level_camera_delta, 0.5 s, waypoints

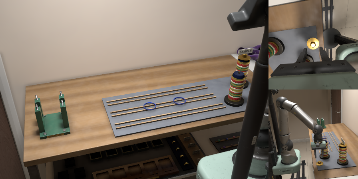R 569 778 1191, 1 100 0, 22 0 -98, 44. Camera 856, -1 53 85, 100 2 0

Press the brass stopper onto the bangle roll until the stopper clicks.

R501511500501500501500
